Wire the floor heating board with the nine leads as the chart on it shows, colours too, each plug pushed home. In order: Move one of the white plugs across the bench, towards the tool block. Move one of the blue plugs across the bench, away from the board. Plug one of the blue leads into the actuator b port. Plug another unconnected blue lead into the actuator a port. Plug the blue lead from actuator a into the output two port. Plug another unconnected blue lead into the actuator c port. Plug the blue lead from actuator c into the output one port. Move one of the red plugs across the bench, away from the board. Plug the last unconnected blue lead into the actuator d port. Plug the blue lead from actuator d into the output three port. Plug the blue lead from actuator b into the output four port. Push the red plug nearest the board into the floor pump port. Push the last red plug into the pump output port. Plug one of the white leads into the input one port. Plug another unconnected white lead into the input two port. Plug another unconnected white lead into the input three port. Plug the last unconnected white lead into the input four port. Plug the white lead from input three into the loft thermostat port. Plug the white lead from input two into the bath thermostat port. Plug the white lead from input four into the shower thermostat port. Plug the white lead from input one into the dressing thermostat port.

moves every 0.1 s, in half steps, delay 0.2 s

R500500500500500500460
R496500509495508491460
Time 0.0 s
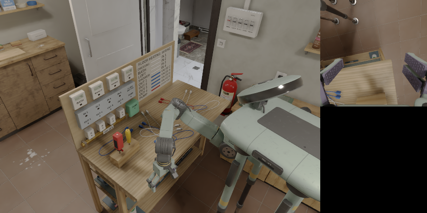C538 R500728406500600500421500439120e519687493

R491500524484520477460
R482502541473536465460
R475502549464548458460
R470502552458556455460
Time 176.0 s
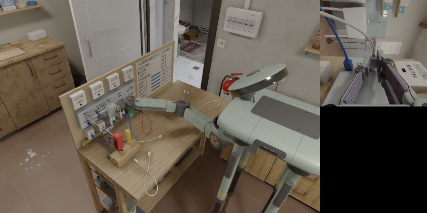C538 R397714505420500440503400497013e534732546

R494502513499496498500
R493502508500500500500
R496502505
hold
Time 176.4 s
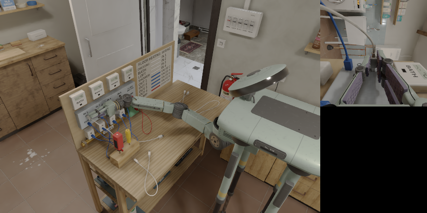C538 R397714506426499433503400498013e531733544

R496502505
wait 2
R501502502
R505502497
R509502495500506500500
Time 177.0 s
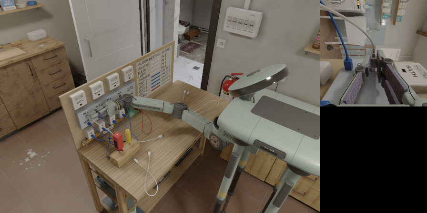C538 R397714506426499433503400498013e531733544

R511502491499512498500
R513500486502516499500e530500520
R512498481500514500500
R509500488500508500500
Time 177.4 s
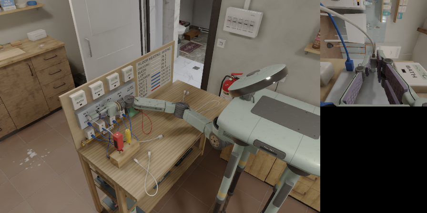C538 R399714505422499438502400498013e535733547

R502500496
hold
hold
hold
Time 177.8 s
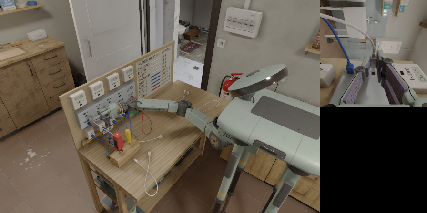C538 R401714503418500443502400497013e539732549

R498500504
R492500507
R491500508
R492500507
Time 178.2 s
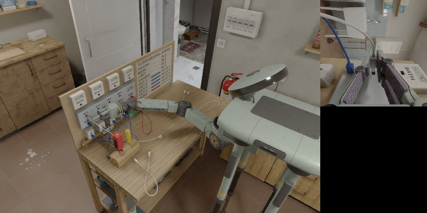C538 R400714503418500443502400497013e539733549

R494498506
R494498506
R493500504
R494500501
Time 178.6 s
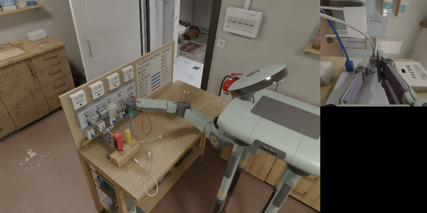C538 R399714505418500443502400497013e537733548

hold
R497500499
R497500499500498500500
R498500504500492500500
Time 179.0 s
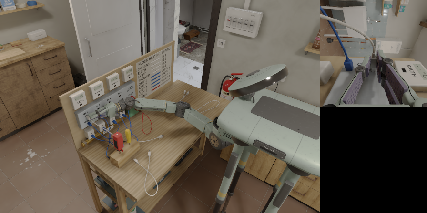C538 R398714505418500443502400497013e536733547

R498500508500488500500
R497502511500486500500
R497502511500488500500
R495502512500494500500
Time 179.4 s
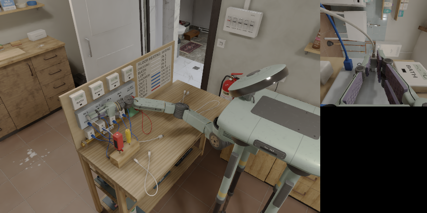C538 R397714506422500437503400497013e534734545

R495502507
R496502505
R497502502
hold
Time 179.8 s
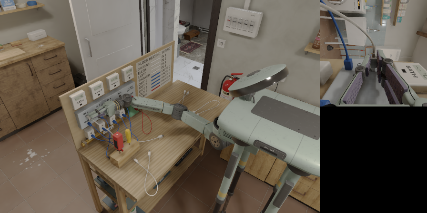C538 R397714506426499433503400497013e530735543

hold
R501502502
R505502497
R510502494500506500500
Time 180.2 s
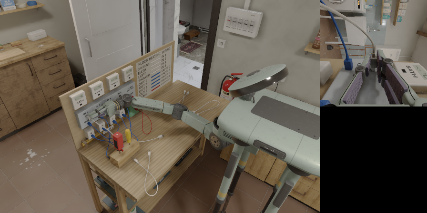C538 R398714506425499433503400497013e531735543

R511500491500512500500
R513498486500514500500
R512500481499514498500
hold
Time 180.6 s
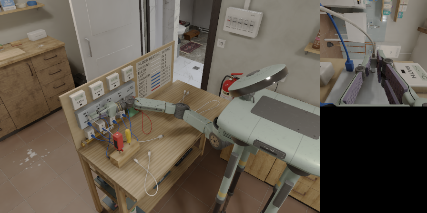C538 R400714504421500439503400497013e536735547

R502500496500502500500
hold
hold
hold
hold
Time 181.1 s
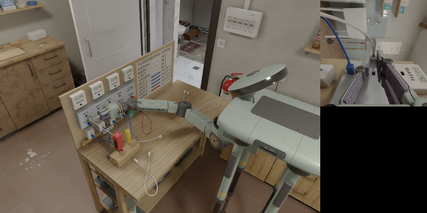C538 R401714503418500442502400497013e539734549

R499500503
R496500505
R492500507
R493500508
R493500508
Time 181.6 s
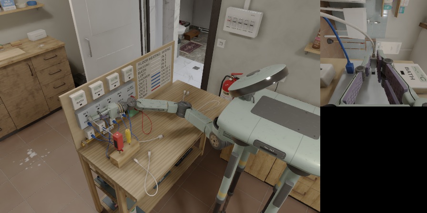C538 R400714503418500442502400497013e538734548

R492500507
R491500505
R493500504
hold
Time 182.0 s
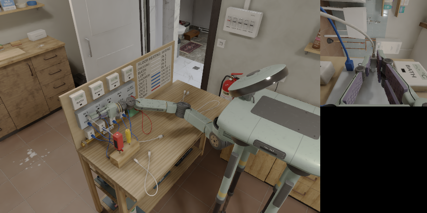C538 R398714505418500442502400497013e537734547

R497500499
hold
R496500500
R496500505500492500500
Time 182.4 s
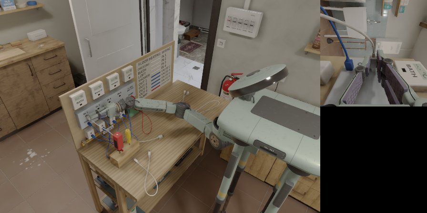C538 R398714505418500442502400497013e536734547

R497500511500486500500
R497502511499486498500
R496502514499490498500
R495502512500496500500
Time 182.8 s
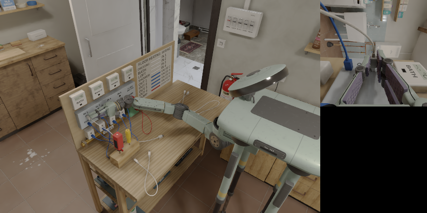C538 R397714506424500435503400498013e532735544

R498502508
R498502504
hold
hold
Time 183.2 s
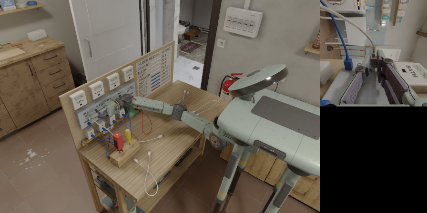C538 R397714507426499433503400498013e530736543

R501502502
R506502499
R511502496500506500500
R512500493500512500500
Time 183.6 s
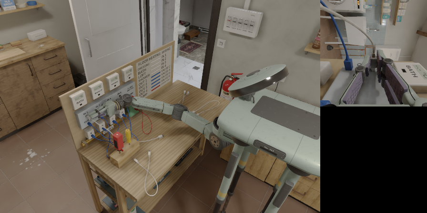C538 R398714506425499433503400498013e531736543

R513500486500514500500
R512498481500514500500
R507500489
R502500496500502500500
